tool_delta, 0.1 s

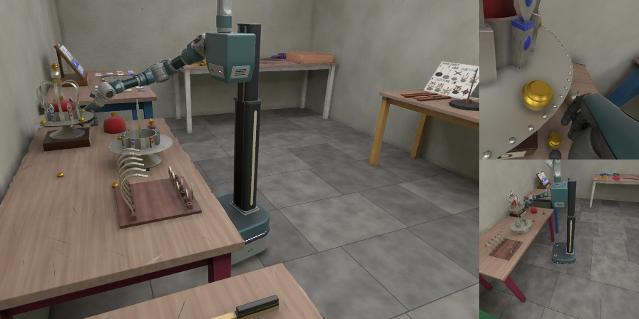R -797 548 1630, -1 96 -27, -99 2 11, 23, tips 16 20 107, 16 73 108, 6 43 74, -10 40 66, -21 39 60. Base. Camera 1308, 1 40 92, 100 -3 0

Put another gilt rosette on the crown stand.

R499501506500500500501t500500500i500500500m500500499r500500500l500500500 B500500500
